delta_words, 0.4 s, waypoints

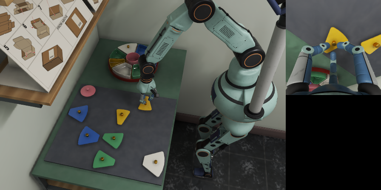R 14 1114 908, -1 100 0, -100 -1 -7, 23, tips 0 -19 147, 17 9 147, -17 9 147. Base. Camera 1177, 0 77 64, 100 0 0

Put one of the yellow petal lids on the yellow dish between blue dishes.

R left 2 down 30 near 1 tipaway 0 close 1t500500499i500500500m500500500 B500500500
